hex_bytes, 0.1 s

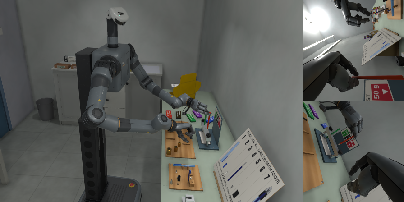R 242 747 1159, 52 85 -12, 75 -39 53, 8, tips 16 29 124, 25 63 125, 6 44 75, -13 40 67. L 388 678 1355, 90 21 -38, 27 42 87, 0, tips 16 -37 123, 24 -55 125, 6 -44 65, -13 -42 58. Base. Camera 897, 2 41 91, 100 -4 0

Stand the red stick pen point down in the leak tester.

800800800800800800EA680080080080080080080080080080080080081980A7FD8157F07C8FFF800800800800800800800800800800800800800800800
